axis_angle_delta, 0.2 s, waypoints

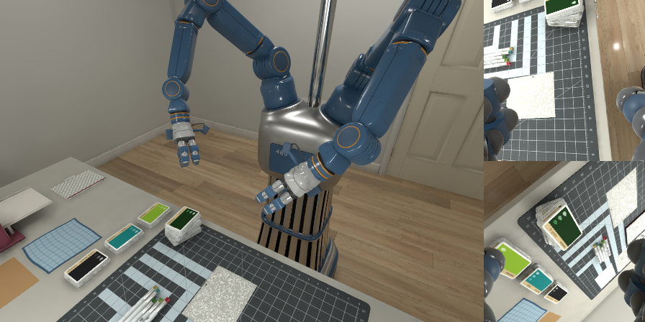R 501 -228 201, 37 40 -84, 44 72 54, 96, tips 0 -60 116, 15 59 117, -15 59 117. L 544 101 229, 22 -66 -72, -96 0 -29, 84, tips 0 54 116, 15 -52 118, -15 -52 118. Camera 1020 294 638, -73 -44 -53, -52 85 0

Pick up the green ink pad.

right position: 2.6 1.6 -3.0; rotation: -0.74 -0.02 0.67 16.3; gripper: 9.6; thumb: 0.0 -0.1 0.0; index: 0.0 0.0 0.0; middle: 0.0 0.0 0.0
left position: 1.0 -1.7 -0.5; rotation: 0.94 -0.03 -0.35 5.8; gripper: 8.4; thumb: 0.0 0.0 0.0; index: 0.0 0.1 0.0; middle: 0.0 0.1 0.0
